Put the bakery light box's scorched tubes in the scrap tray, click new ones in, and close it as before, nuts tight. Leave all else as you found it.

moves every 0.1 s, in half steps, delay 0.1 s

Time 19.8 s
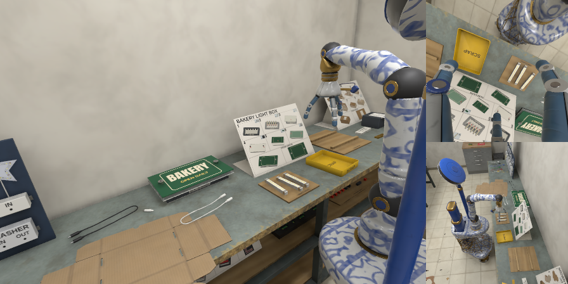C521 R611575485500600499410500457142t500418647i571541647m429541647e627533408

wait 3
Re501490496
Re502482494
R500502500e504478495
Re504476495
Re502474494
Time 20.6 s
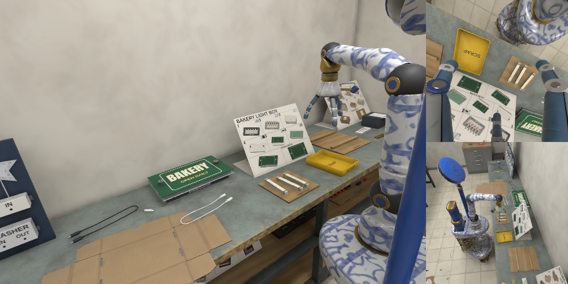C521 R611575485500600499410500457142t500418647i571541647m429541647e627530407

Re502470494
Re504466495
Re504462495
Re502460494
Re501458496
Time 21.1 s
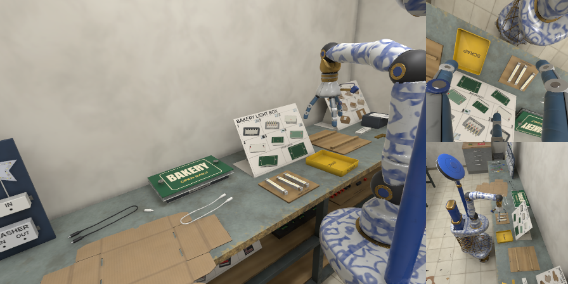C521 R611575485500600499410499457142t500418647i571541647m429541647e628521406

R499500502e501458498
Re501458498
Re501458498
Re500458500
Re499458502
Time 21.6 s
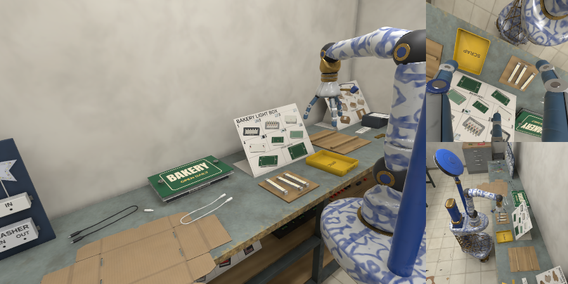C521 R611575485500600499410500457142t500418647i571541647m429541647e628509405

Re499458502
Re499458504
R500498500e499458504
Re498460506
Re496464505
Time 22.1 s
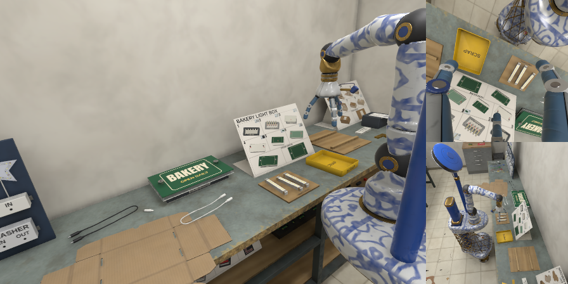C521 R611575485500600499410499457142t500418647i571541647m429541647e627498406

Re496470505
R500498500e498474506
Re498478506
Re499480504
R500498500
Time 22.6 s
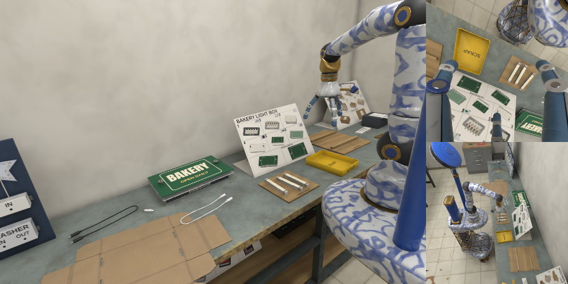C521 R611575485500600499410500457142t500418647i571541647m429541647e626490408

Re499490502
hold
hold
hold
hold
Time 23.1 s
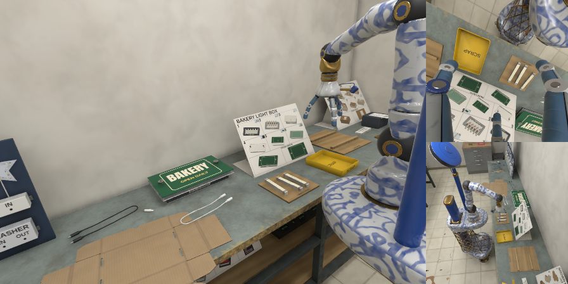C521 R611575485500600499410500457142t500418647i571541647m429541647e626487409

B500501500
B502506501
B505516503
B508527505
B510536507
B513544508
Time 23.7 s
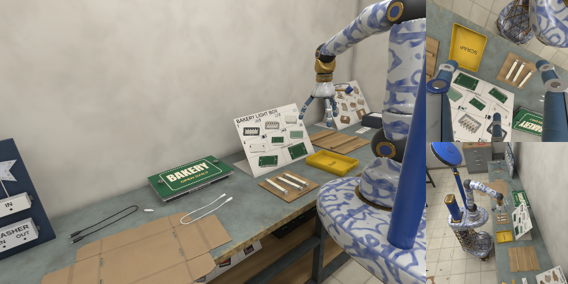C521 R604575483500600499410499456142t500418647i571541647m429541647e619487407

B515551509
B516556510
B516558511
B516558511
B516557510
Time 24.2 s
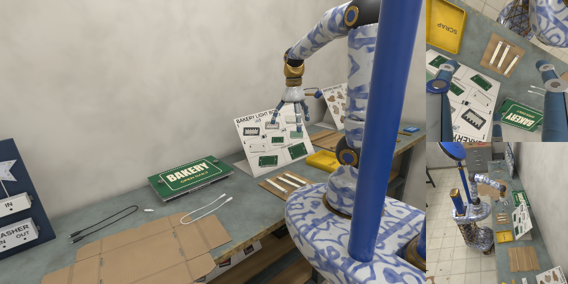C521 R571575477500600499412500453142t500418647i571541647m429541647e590487401

B516553509
B514547508
B511539507
B509531506
B506521504
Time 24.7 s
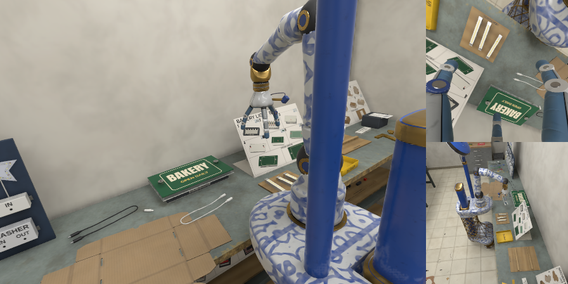C521 R540575470500600499413500450142t500418647i571541647m429541647e562487395

B503509502
hold
hold
hold
R490504498500540500500t500502500i499499500m501499500
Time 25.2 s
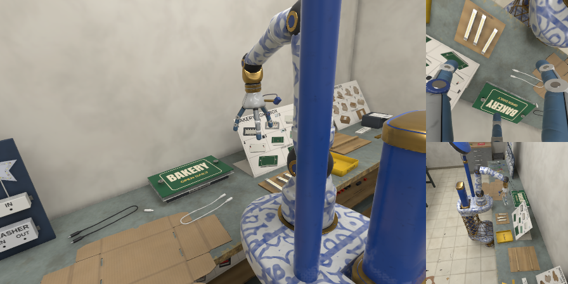C521 R534575468500600499414500449142t500418647i571541647m429541647e556487394

R482508496500578500500t500507500i494497500m506497500
R476510496500590500500t500512500i490494500m510494500
R473510497500592500500t500511500i490495500m510495500
R471512500500594500500t500508500i491495500m509495500
R467514500500592500500t500506500i491495500m509495500
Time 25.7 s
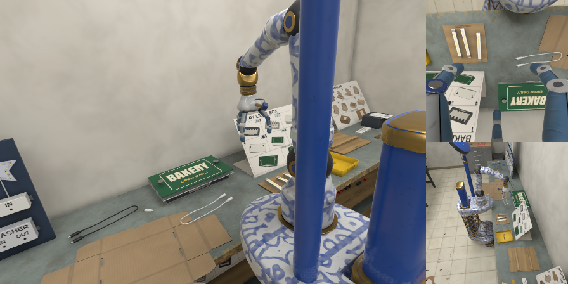C521 R530576467500600499400500502128t500428647i562536647m438536647e555487395

R462516501502592501500t500505500i491494500m509494500
R461520504501592503500t500505500i491495500m509494500
R458522510501592503500t500507500i491495500m509495500
R457522513500592500500t500508500i490495500m510495500
R456522520500592500500t500508500i490494500m510495500
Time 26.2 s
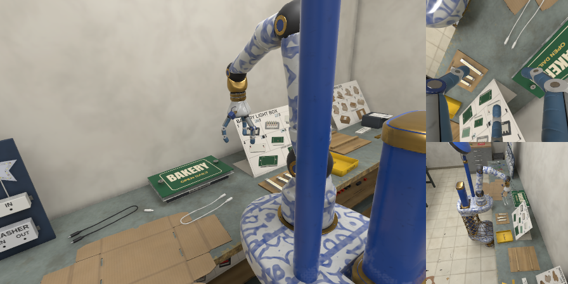C521 R519582469500600499446501584097t500440647i547528647m453527647e550488399

R458526525501592503500t500508500i490494500m510494500
R461526528501592503500t500508500i490494500m510494500
R464526532502592501500t500508500i489494500m511493500
R466528537502590501500t500510499i489494499m511493499
R466530542502590501500t500512499i495497499m505497499e448524534
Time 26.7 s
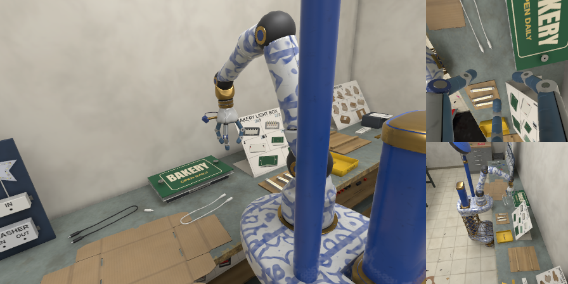C521 R508589476501600499531501595065t500453647i532519647m468519647e540492409

R471532546501592503500t500512500i495497500m505497500
R472532549501592503500t500512500i497498500
R474532552502592501500t500504499i494496498m506497498
R476534553502592501500t500518493i475485487m525486487
R479536556502592501500t500503500i500500501m500501500
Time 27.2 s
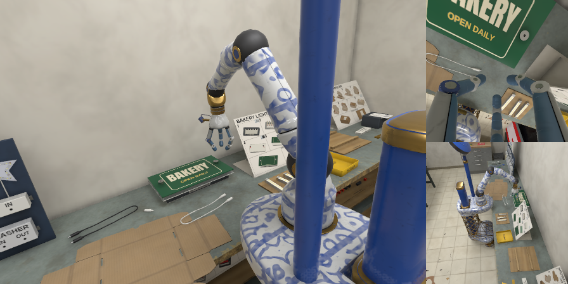C521 R500597487500600499589500546042t500469646i524514647m476514647e525500419

R479538561502592501500t500511497i490494495m510494495
R480542563502592501500t500494504i512507506m488507506
R481542566502592501500
R484542565502592501500i510506504m490506504
R486542561502592501500
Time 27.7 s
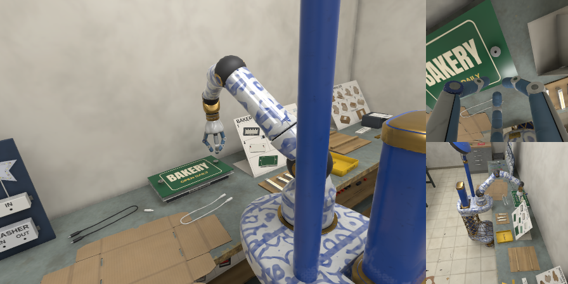C521 R494608503501600499592499461025t500477645i516509644m484510644e512516432

R487538553502592501500
R489532543502586501500
R495518526502554501500
hold
hold
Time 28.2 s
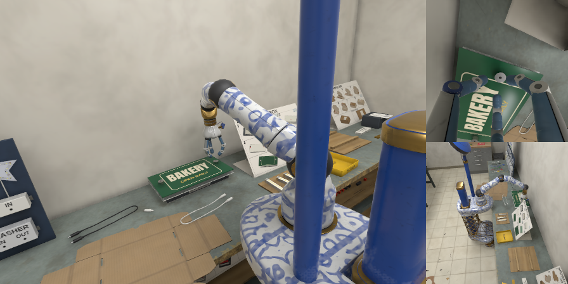C521 R490618518501600499532499405038t500473647i523513647m477514647e506532442

hold
hold
R505514494
R509528489
R507534490
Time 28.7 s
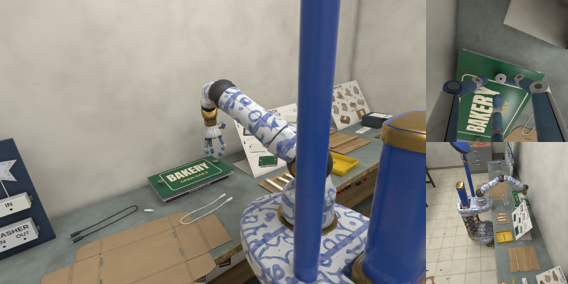C521 R491619517500600500531500405038t500473647i523513647m477514647e506532441

R502532495
R501526498
R503520499
hold
R500504500
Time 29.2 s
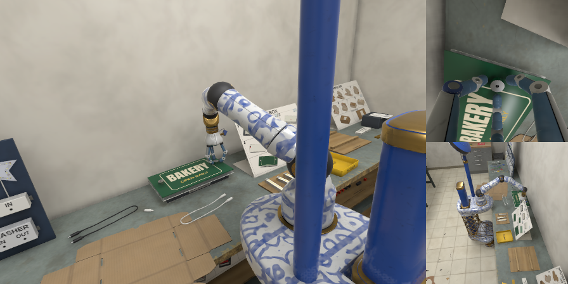C521 R492627516500600500531499405038t500473647i523513647m477514647e505534442

hold
hold
E501502
E504517
E510539
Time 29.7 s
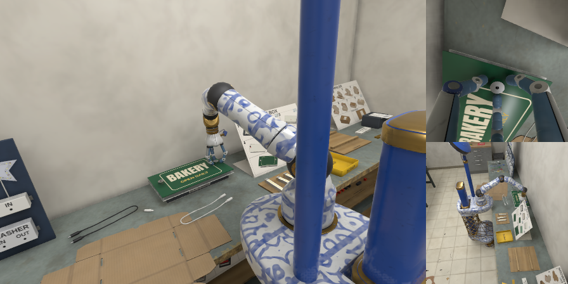C521 R492628516501600500531500405038t500473647i523513647m477514647e505534442

E515556
E514552
hold
hold
hold
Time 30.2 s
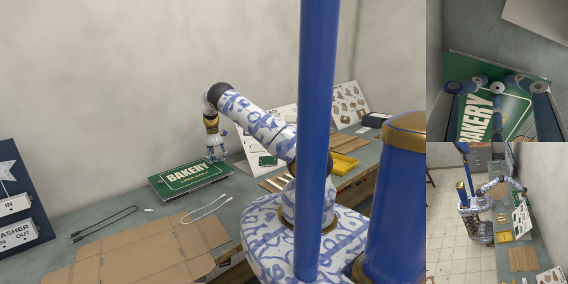C521 R492628516501600500531499405038t500473647i523513647m477514647e505534442

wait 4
Rt500506500i496497500m504497500
hold
R500498500502498501500t500506500i495497500m504497500
Rt500506500i495498500m504497500
R500500500500496500500t500506500i495498500m504498500
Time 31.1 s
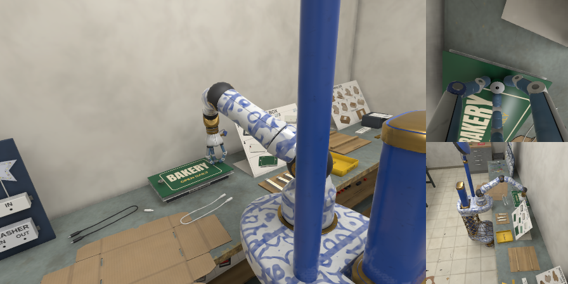C521 R492628516500600500531500405028t500478647i520511647m480511647e505534442

R500500500500490500500t500506500i495497500m505498500
R500500500500476500500t500504498i496497498m504498498
R501500498500456500500t500509495i489493494m511494494
R500500500500426500500t500515492i482489489m518490490
R500500500500402500500t500517492i481488489m520490489
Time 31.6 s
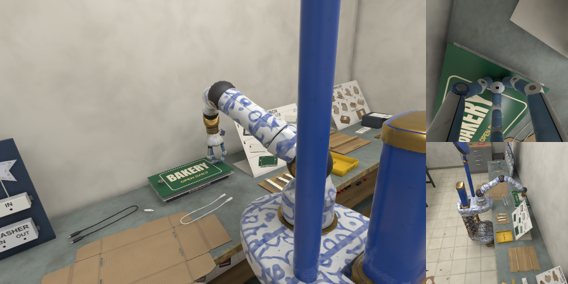C521 R492628516500600500545500411022t500482648i517510647m482509647e506533442

R500498500500390500500t500516492i482488489
R500498500501388498500
R502498501501388498500
R502498501500388500500
R502498501500386500500
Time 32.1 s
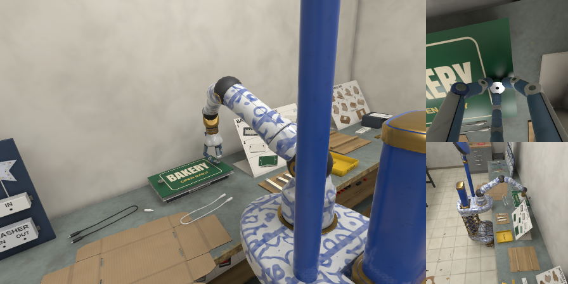C521 R491628516500600500600500495020t500483647i516510646m483509646e512530445

R502498501500388500500
R502498501500388500500
R504498502500388500500
R503498504501388498500
R503498504501388498500
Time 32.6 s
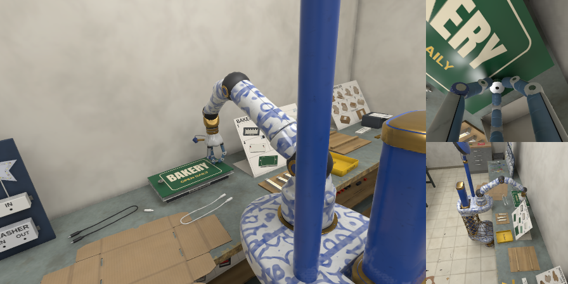C521 R491628515500600500552500586020t500483647i516509646m483509646e519528448

R501496503500388500500
R503496504500388500500
R503498504500388500500
R501498503501388498500
R501496503501388498500
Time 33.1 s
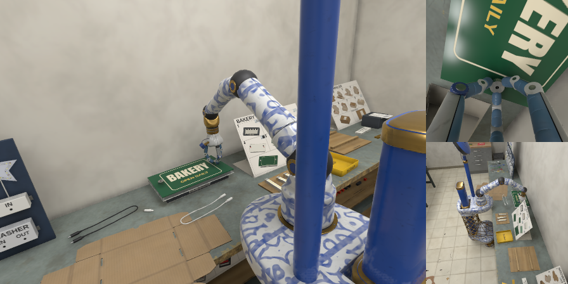C521 R492628515500600500449500586020t500482647i516509646m484509646e526527451

R501496503500388500500
R501498503500388500500
R501498503500388500500
R501496503501388498500m517490490
R501496503501388498500
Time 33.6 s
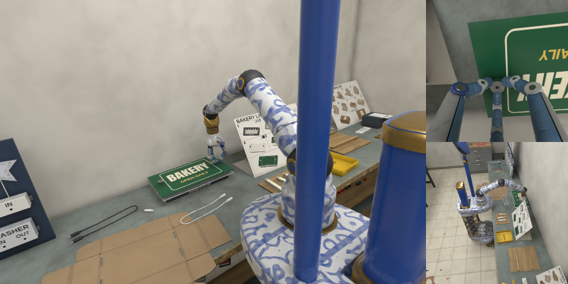C521 R492628515500600500400500507020t500483647i517509647m484509646e532528455

R501498503500388500500
R501498503500388500500
R501496503500388500500
R502498501501388498500
R502498501501388498500
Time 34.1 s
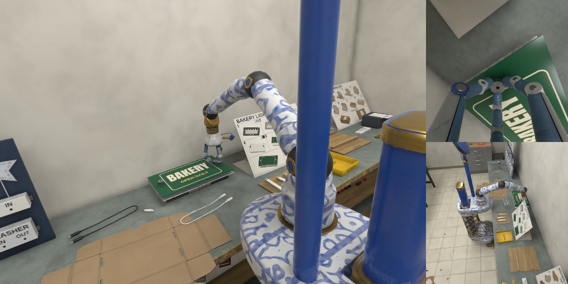C521 R492628516500600499455499411020t500483646i516510647m484510646e539530458

R502496501500388500500
R502498501500388500500
R502498501500394500500
R502496501500434500500m519489489
hold
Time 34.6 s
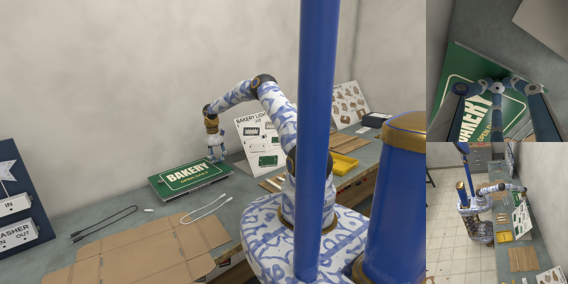C521 R491628516500600500556500417020t500483646i515510646m483509646e544534461

hold
hold
Rt500507497i491493495m510495495
R502498501500504500500t500501500i499500500m501500500
R502498501500512500500t500499500i501500500m499500500
R502498501500528500500t500499500i502501500m499500500
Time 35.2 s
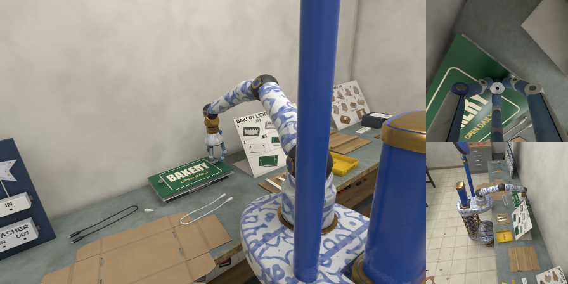C521 R491627516500600500563500422022t500483647i515511647m481510647e545534461

R501500498500564500500t500498499m499500499
R501500498500598500500t500497499i503501499m499500499
R500500500500612500500t500492500i505502500m496503499
R500500500499614502500i505502500
R500498500499616502500t500496500m498502500
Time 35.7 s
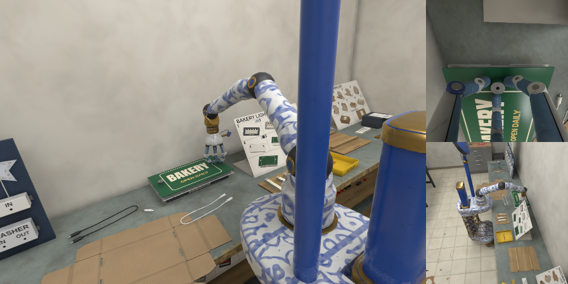C521 R492627516500600500490500401033t500476647i520512646m477512646e541531459

R500498500500616500500m501500500
R498500499500614500500i501500500
R499500497500614500500
R501498498499616502500
R500498500499616502500
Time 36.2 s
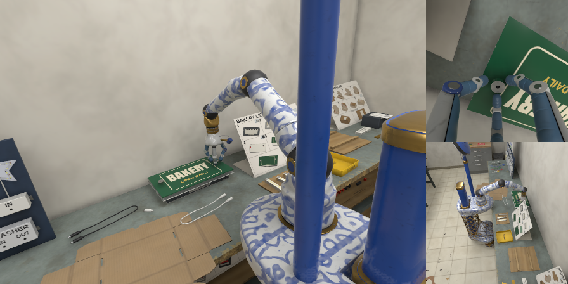C521 R492627516500600500411500454036t500474646i522513646m477513646e534528456

R500500500500614500500
R500500500500614500500
R500500500499614502500
R500498500499614502500
R500498500500616500500
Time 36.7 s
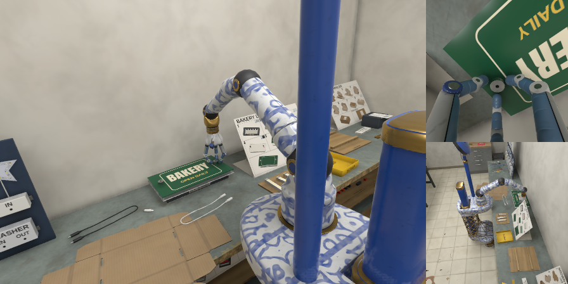C521 R492627516500600500426500567036t500474646i523513646m478513646e528527452

R500500500500616500500
R500500500500614500500
R500500500500614500500
R501500498500616500500
R501500498501616503500
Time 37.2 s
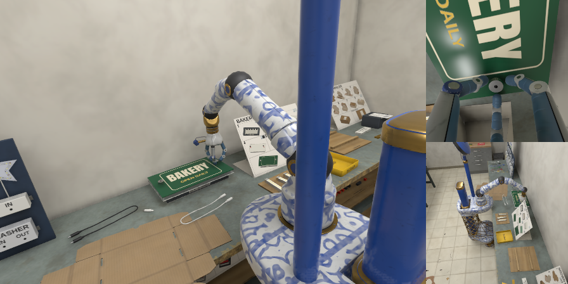C521 R492627516500600500516500599036t500474646i523513646m478513646e520528449

R500500500502614501500
R500500500500614500500
R498500499500616500500
R500500500499616502500
R501500498499614502500
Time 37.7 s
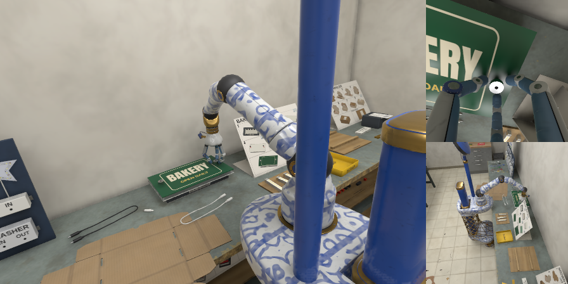C521 R492627516500600500598500519036t500474646i523513646m478513646e514529446

R501500498500614500500
R500500500500616500500
R500500500500616500500
R500500500500616500500
R498500499500606500500
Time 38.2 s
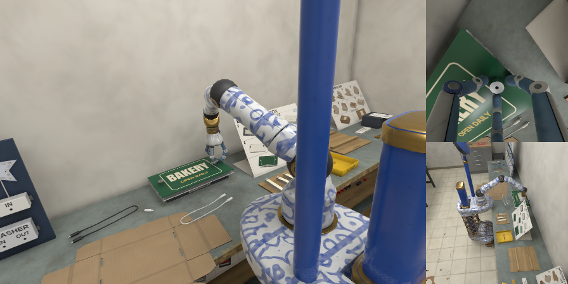C521 R492627516500600500570500429036t500474646i523513646m478513646e508532443

R500500500500566500500
hold
hold
R500498500500500500500
hold
hold
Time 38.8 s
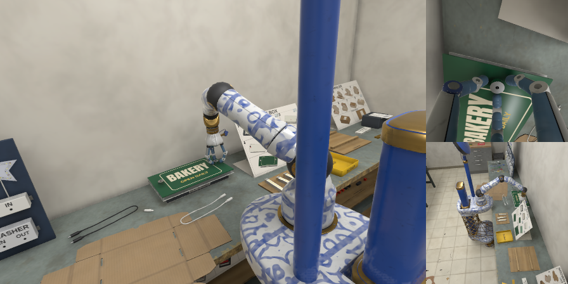C521 R492627516500600500525500403036t500474646i523513646m478513646e505534441

R500502500500498500500t500502500i498499500m501499500
R500504500t500504500i496498500m503498500
Rt500504500i496498500
R500500500500498500500t500504500i496498500m503498500
R501498498500494500500t500504500i496497500m504498500
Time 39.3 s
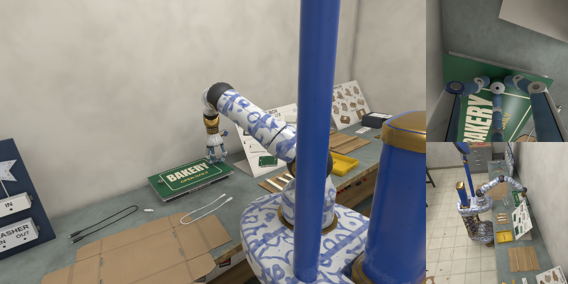C521 R492628516500600500526500403031t500476646i520512647m479512646e505534441

R501498498500490500500t500504500i496497500
R500500500500476500500t500504500i500500499m504498500
R500500500500456500500t500503498i495497497m504498498
R500500500500426500500t500508496i488493494m511494494
R502498501500402500500t500513493i482489490m517491490
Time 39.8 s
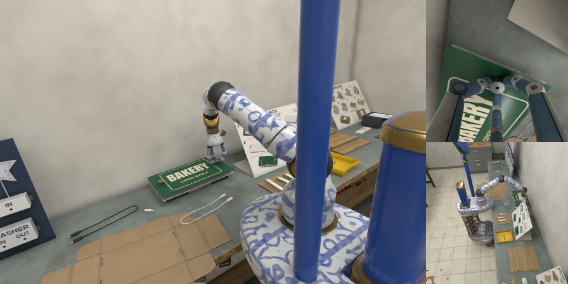C521 R492628516500600500545500411023t500481647i517510646m482510647e506533442

R500498500501390498500t500514493i482489490m518491490
R500498500501386498500i484489490m518492490
R500496500500386500500t500513494
R500496500500388500500
R502496501500388500500i484488491
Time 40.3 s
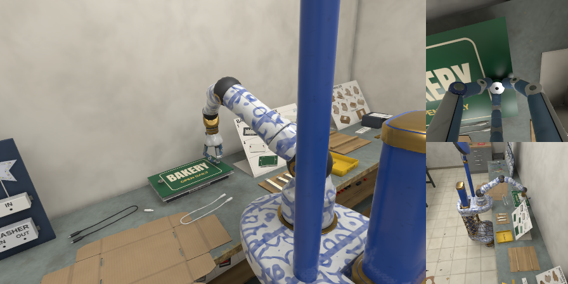C521 R492628516501600500598499481020t500482645i515510646m483508646e512530445

R502496501500386500500
R502496501500386500500
R502496501500388500500
R502498501500388500500
R502496501500388500500
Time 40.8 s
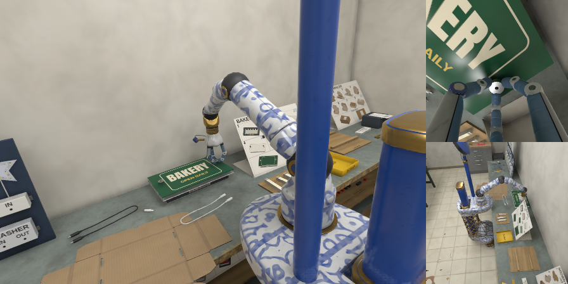C521 R492628516500600500554500584020t500481646i515509646m483508645e518528448

R502496501501386498500i484489490m518494490
R501496503501386498500
R501496503500388500500
R501498503500388500500t500514493m517493491
R502496501501386498500
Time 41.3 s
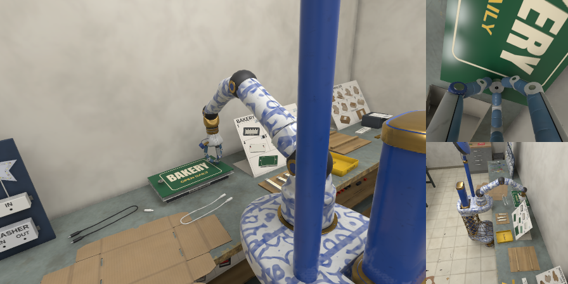C521 R492628515500600500452500588020t500481646i516508646m484509645e525527451

R502496501501386498500
R501498503501386498500m515492492
R501496503501388498500
R501496503498388499500
R503498504498386499500
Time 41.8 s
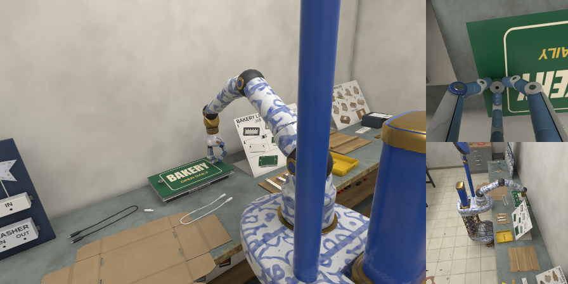C521 R491628515500600500400500499020t500482646i517509646m485509645e532528454

R504498502501386498500
R502496501503388499500
R501496503500388500500i482488489m515490491
R501498503500388500500
R504498502501388498500
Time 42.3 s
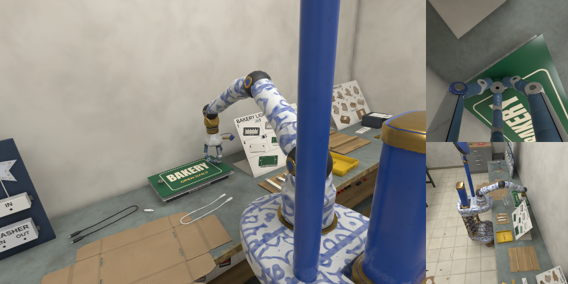C521 R491628515500600500454500411020t500483645i516510646m484510646e538530458

R502496501501386498500
R501498503501386498500
R503498504500394500500
R504496502500436500500t500512494i484487490m518491490
R502498501500478500500
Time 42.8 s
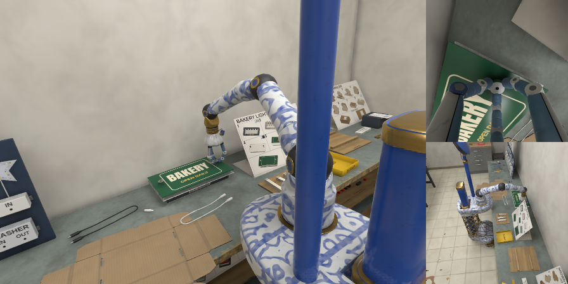C521 R491628515500600500547500412020t500483645i515510646m483509646e544533461

hold
hold
Rt500509496i489490493m515493493
R502498501500506500500t500503499i496497498m505498498
R502498501500514500500t500499500i501500500m499500500
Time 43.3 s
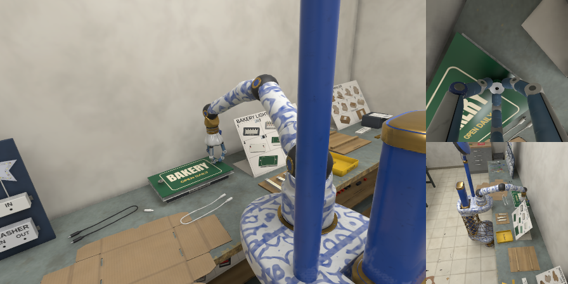C521 R491628515500600500563500423021t500482646i515510646m482509646e545534461

R502498501500526500500t500499500i501501500m499500500
R502500501500562500500t500498500i502501500m499500500
R500500500500598500500t500498500i502501500m499500500
R498500499500614500500t500496500i503502500m498500499
R498500499499616502500m498501499
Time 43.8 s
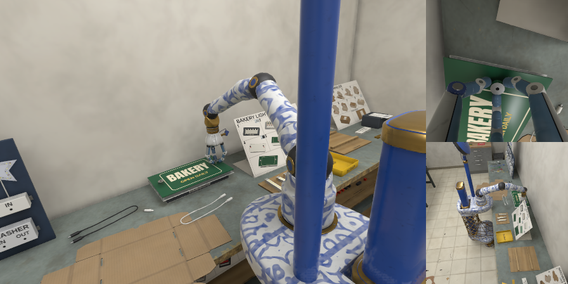C521 R492627516500600500511500401027t500479646i517512646m479511647e542532460

R500500500499616502500i502501500
R501498498500616500500i502501500m500501500
R501498498500616500500t500499500i503501500
R500500500499614502500i502500500
R500500500499614502500t500498500i502500500
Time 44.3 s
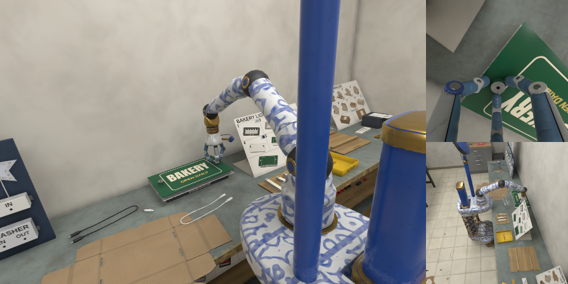C521 R492627516500600500423500437033t500476646i520513646m478512646e536529456

R500500500500616500500m499501500
R498500499500616500500m499501501
R500498500500614500500
R500498500499614502500
R500500500499614502500
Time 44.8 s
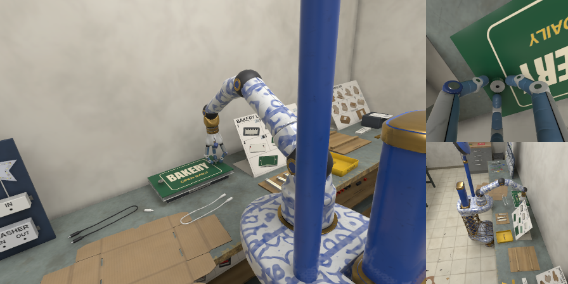C521 R492627516500600500413500550036t500474646i522513646m477513647e529527453

R498500499500616500500
R501500498500616500500
R501500498502614501500
R500498500500614500500
R500498500499616502500
